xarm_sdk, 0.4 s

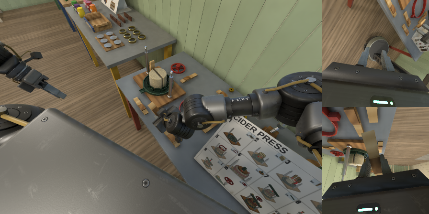R 403 196 140, 40 59 -70, -91 35 -22, 27. L 233 558 259, 20 -41 -89, 1 -91 42, 34. Base. Camera 114 34 682, 50 27 -82, 47 -88 0
right.set_servo_cartesian([403.0, 195.6, 140.4, -162.5, 42.4, -98.8])
right.set_gripper_position(209)
left.set_servo_cartesian([232.6, 558.3, 259.3, 154.5, -10.4, 5.6])
left.set_gripper_position(261)
base.move(0.0, 0.0, 0.0)

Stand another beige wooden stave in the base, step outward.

right.set_servo_cartesian([426.8, 241.4, 160.6, -153.3, 48.3, -90.9])
right.set_gripper_position(0)
left.set_servo_cartesian([309.9, 470.7, 251.8, 148.2, -13.1, -4.2])
